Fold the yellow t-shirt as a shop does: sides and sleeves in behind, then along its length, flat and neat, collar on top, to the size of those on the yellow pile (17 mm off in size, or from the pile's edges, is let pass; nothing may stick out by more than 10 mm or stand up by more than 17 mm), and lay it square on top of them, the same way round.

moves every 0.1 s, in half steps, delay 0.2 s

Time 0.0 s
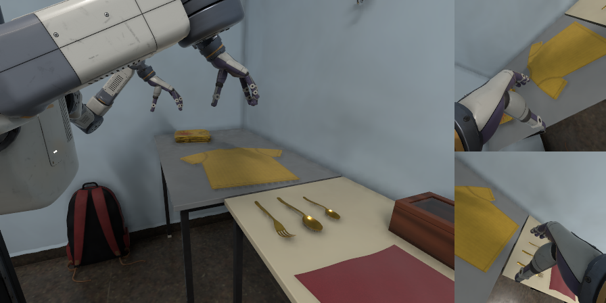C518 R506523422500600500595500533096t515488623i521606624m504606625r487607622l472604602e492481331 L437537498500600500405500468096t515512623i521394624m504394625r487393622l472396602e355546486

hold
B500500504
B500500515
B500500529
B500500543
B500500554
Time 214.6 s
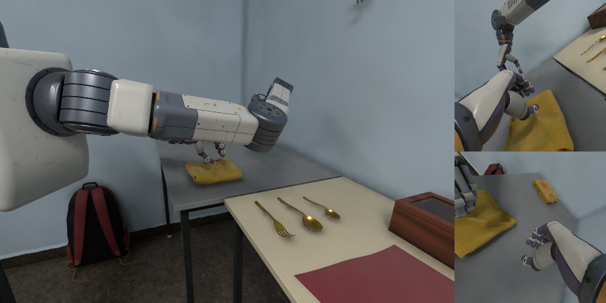C518 R529565472500600500440500580027t515526625i521568626m504568626r488568621l473570609e522533380 L492573442547587516418550472028t516475624i521432626m504432626r487432622l473430609e372539461

Lt537442461i505441475m500427480r496441488l491467492
Lt504441455i504460477m501449478r496438474l491460483
Lt493462468i502480484m501476483l494468481
Lt486480485i501491491m500491491l497483487
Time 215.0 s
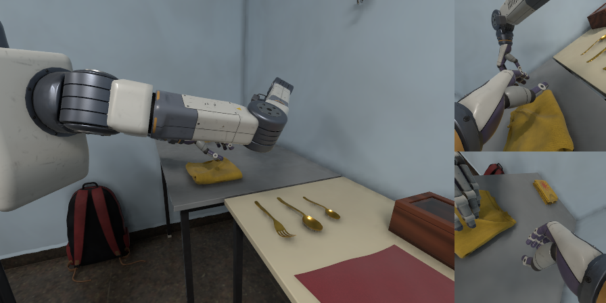C518 R529565472500600500440500580027t515526625i521568626m504568626r488568621l473570609e522533380 L492573442547587516418550472044t568436605i525378615m504376624r484394622l467413608e372539461

Lt492494498m500493493l498492493
L500502500t495498501r500498497l499495495
L501514498t497499501m500497497r500498497l499496496e498524493
L504528498r500499498e496546485
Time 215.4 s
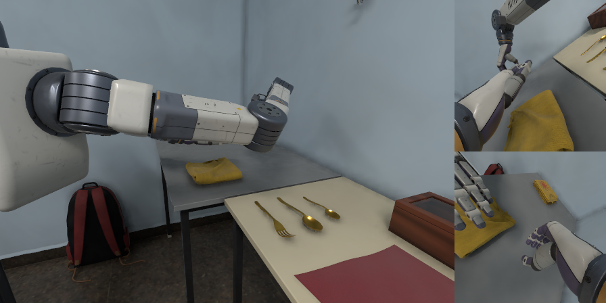C518 R529565472500600500440500580027t515526625i521568626m504568626r488568621l473570609e522533380 L492573442547587516418550472029t557397574i527357597m504349604r482356599l461380588e372539461

L505538496r500501500e498548483
L505542496t501500500r500501501
L505544496501500498500e497544480
L505546496e497554475
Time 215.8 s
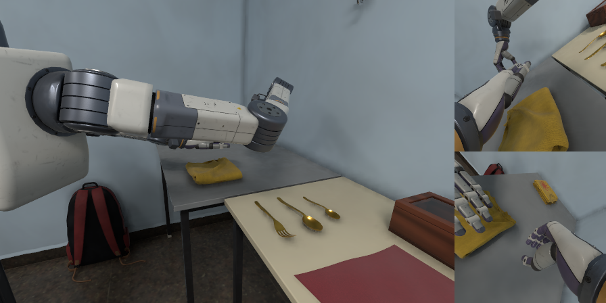C518 R529565472500600500440500580027t515526625i521568626m504568626r488568621l473570609e522533380 L493579442547587516418550472029t556396575i527357597m504347602r482355597l460377585e372548458

L504546498t497499500e495548476
L504544498e497536480
L504542498501500498500e498528483
L504542498t501500500e499526484
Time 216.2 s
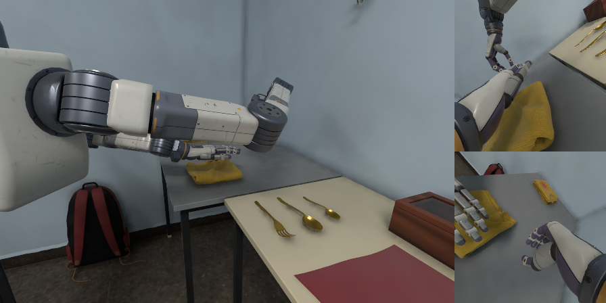C518 R529565472500600500440500580027t515526625i521568626m504568626r488568621l473570609e522533380 L494589441548586517419551472029t556396575i527357597m504347602r482355597l460377585e372557453

L502536497e499522484
L501534498500500497500e498522486
L501530498t501500500e497520488
L500528500
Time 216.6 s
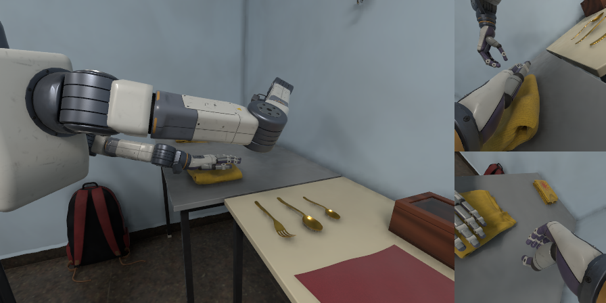C518 R529565473500600500440500580027t515526625i521568626m504568626r488568621l473570609e522533380 L494597441549586517419551472029t556396574i527357597m504347602r482355597l460377585e371562450

L501522498
L500520500t497499500
L500518500
L500516500501500498500
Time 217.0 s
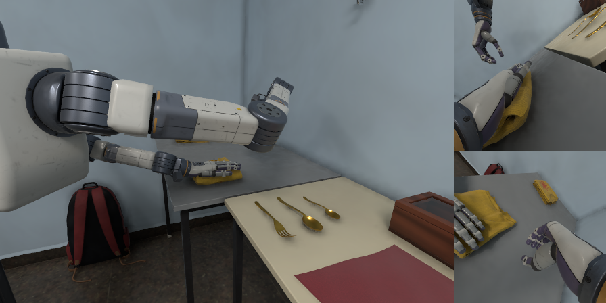C518 R529565472500600500440500580027t515526625i521568626m504568626r488568621l473570609e522533380 L495603441549585517419552472030t557397574i527357597m504347602r482355597l460377585e371566447

L500512500t501500500
L499510502
hold
Lt502501500
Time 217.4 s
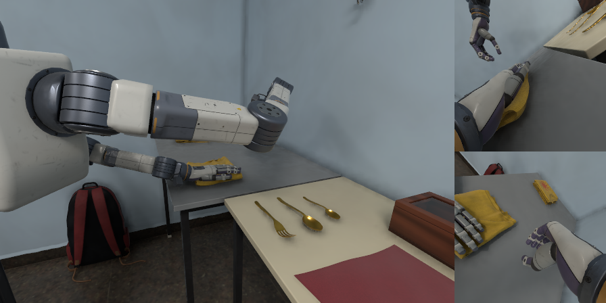C518 R529565472500600500440500580027t515526625i521568626m504568626r488568621l473570609e522533380 L495606441550585517420553473029t555396574i527357597m504347602r482355597l460377585e371568446

L502502501
Lt501500500
Lt499500500
hold
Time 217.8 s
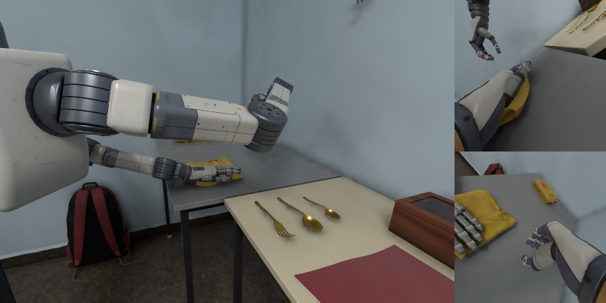C518 R529565472500600500440500580027t515526625i521568626m504568626r488568621l473570609e522533380 L495606441550585517420553472030t557397574i527357597m504347602r482355597l460377585e371568446

Lt498499500
Lt494498500
L500502500t495498500
L498504499498500503500t500500499
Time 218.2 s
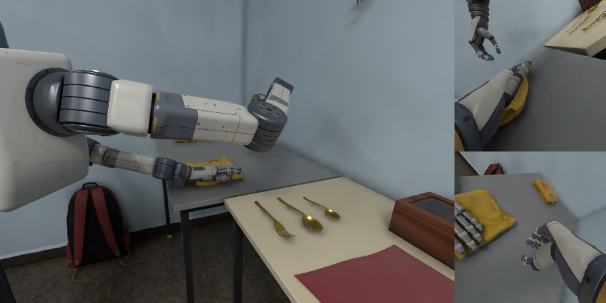C518 R529565472500600500440500580027t515526625i521568626m504568626r488568621l473570609e522533380 L495606441550585517420553473029t555396575i527357597m504347602r482355597l460377585e371568446

L498506499498500506500
L498506499498500506500t504501500
L499506502499500504500t503501500
L500506500499500504500
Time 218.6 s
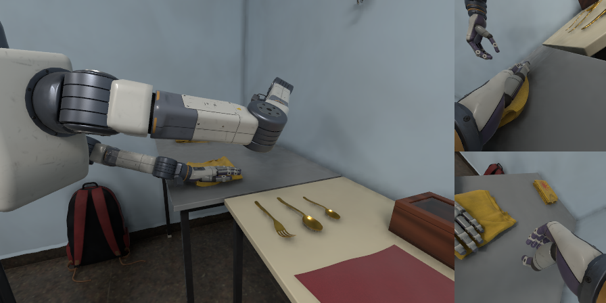C518 R529565472500600500440500580027t515526625i521568626m504568626r488568621l473570609e522533380 L494607440547587516418550472029t555396574i527356597m504347602r482355597l460377585e371566447

L500506500e501504496
L500506500499500502500r501500501e498506496
Le500504497
Lt500500501r501501502
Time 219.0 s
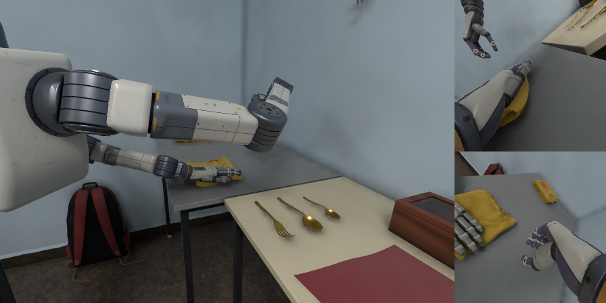C518 R529565472500600500440500580027t515526625i521568626m504568626r488568621l473570609e522533380 L494607440545588516417548471030t556396574i527356597m504346602r482354596l460377585e372566446

L500504500r500501500
Lr500500499
Ll500501500
Lt499500500r500499498
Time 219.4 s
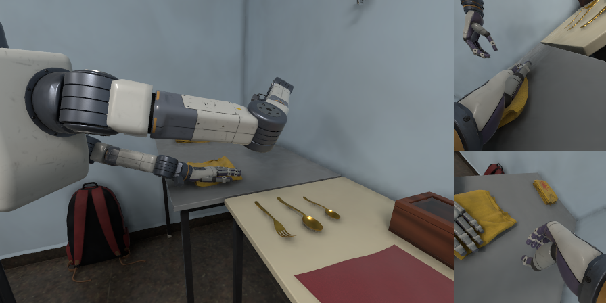C518 R529565472500600500440500580027t515526625i521568626m504568626r488568621l473570609e522533380 L494607440545588516417548471030t556396575i527356596m504346602r483355598l460377585e372566446

Lr500499498
hold
Lr499499497l500501501
L499496502r499499497l500501502
L499486502r499499496
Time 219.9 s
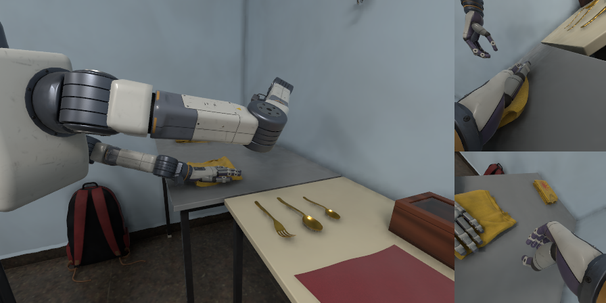C518 R529565472500600500440500580027t515526625i521568626m504568626r488568621l473570609e522533380 L494607440545588516417548471030t555396575i527356597m504346602r483356599l460377584e372566446

L499476504r499497494
L498470509r499496493l500499500
L498466513r500499500
L497466518
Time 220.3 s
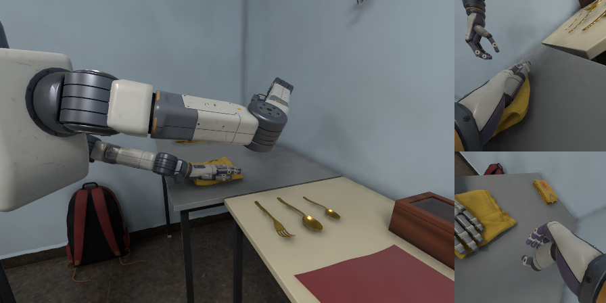C518 R529565472500600500440500580027t515526625i521568626m504568626r488568621l473570609e522533380 L494604441545588516417548471030t555396575i527356597m504346602r482354595l460378586e371564449

L493472522r501503505l500499499
L490474530l500499498
L488480536
L489484542e485474524
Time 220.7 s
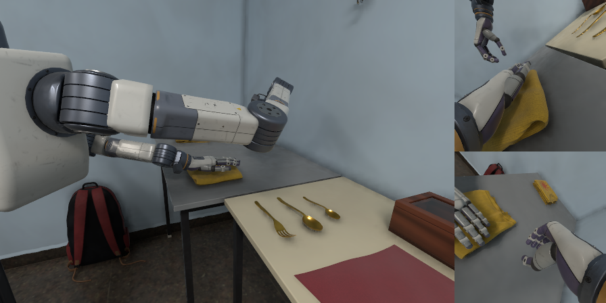C518 R529565472500600500440500580027t515526625i521568626m504568626r488568621l473570609e522533380 L492597445545588516417548471030t555396575i527356597m504347602r482354597l460377585e369560453

L487490543l499499499
L486494545
L487496540
L487500538l500498498
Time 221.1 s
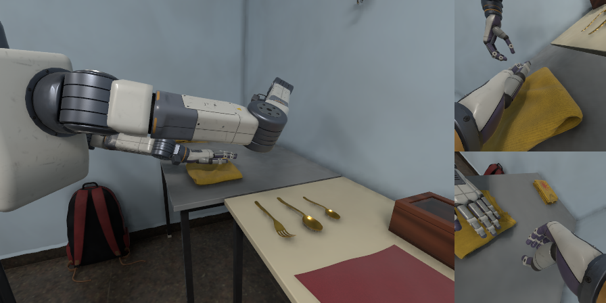C518 R529565472500600500440500580027t515526625i521568626m504568626r488568621l473570609e522533380 L490594454545588516417548471030t555396575i527356597m504347602r482355597l460378586e366555457

L492500524
L497500510
hold
hold
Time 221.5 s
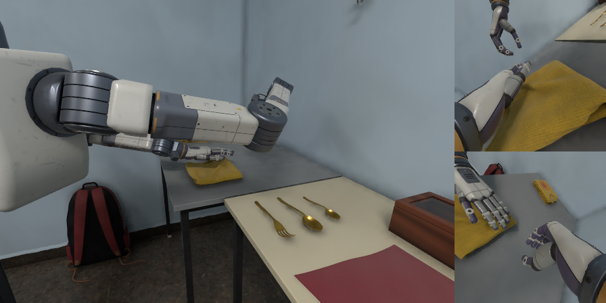C518 R529565473500600500440500580027t515526625i521568626m504568626r488568621l473570609e522533380 L487594461545588516417548471030t555396575i527356597m504347602r482355597l460376584e364554459

L501508496
L500516493
L502524491
L502528491
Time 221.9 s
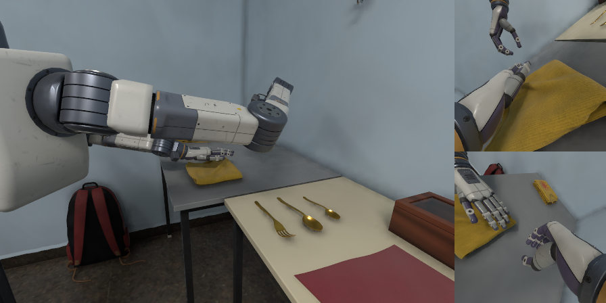C518 R529565472500600500440500580027t515526625i521568626m504568626r488568621l473570609e522533380 L488595460545588516417548471030t555396575i527357597m504347602r482355597l460376584e364554458

L502530491
L502530491
L502530494e504514488
L501530496
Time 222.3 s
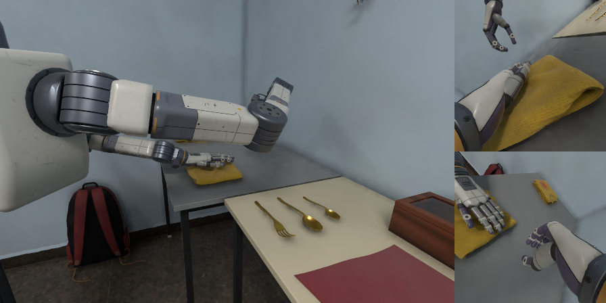C518 R529565472500600500440500580027t515526625i521568626m504568626r488568621l473570609e522533380 L488602458545588516417548471030t555396575i527356597m504347602r482355597l460376584e364560455

L500526497
L500522497
L501514498
L500506500
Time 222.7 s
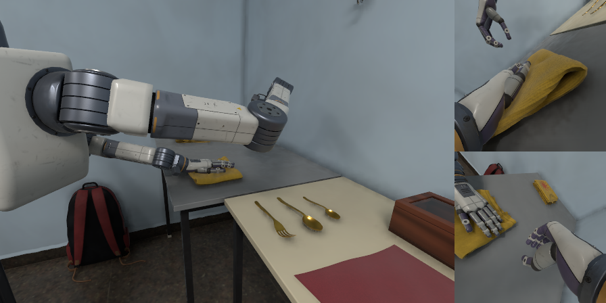C518 R529565472500600500440500580027t515526625i521568626m504568626r488568621l473570609e521533380 L488607458545588516417548471030t555396575i527356597m504347602r482355597l460376584e365562453

Lt501500500
hold
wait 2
L499494502i500501501r500501500
L499482504
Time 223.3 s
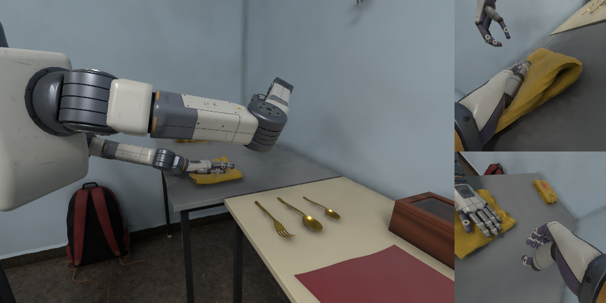C518 R529565472500600500440500580027t515526625i521568626m504568626r488568621l473570609e521533380 L488607457546588515417548471029t556396574i527356596m504347602r482355597l460376584e365563453

L500472507
L498468509r500499500
L495470514r500499500
L494472518i500499500
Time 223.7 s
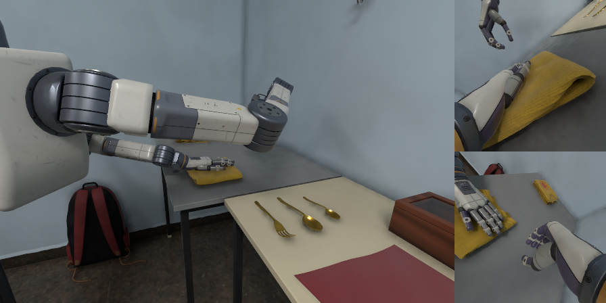C518 R529565472500600500440500580027t515526625i521568626m504568626r488568621l473570609e521533380 L488603458545588516417548471029t556396574i527357597m504347602r482356598l460376584e364560454

L493478522
L491484526
L489492527i500500499
L490498530i500499498e492482514
